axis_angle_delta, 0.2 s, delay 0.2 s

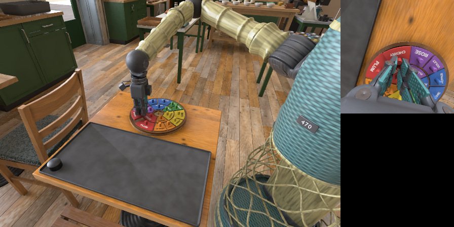R 617 -430 810, 0 0 -100, -52 -86 0, 12. Base. Camera 742 229 1299, -30 -74 -61, -93 36 3

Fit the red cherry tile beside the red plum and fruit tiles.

position: 0.0 -0.1 -0.3; rotation: 0.09 -0.72 -0.69 0.1; gripper: 0.0
base: 0.0 0.0 0.0
